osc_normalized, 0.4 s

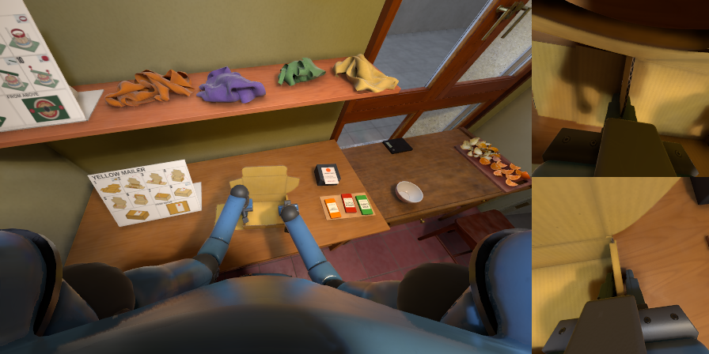R 502 -117 29, 54 -7 -84, 5 -99 12, 21. L 468 111 25, 1 0 -100, 6 -100 0, 6. Base. Head 0 56. Camera 96 -1 914, 56 0 -83, 0 -100 0

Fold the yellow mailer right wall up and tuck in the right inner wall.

[0.000, 0.000, 0.000, 0.000, 0.000, 0.000, 0.55, -0.003, 0.001, -0.038, 0.000, 0.000, 0.000, 0.91, 0.000, 0.000, 0.000, 0.000, 0.000]
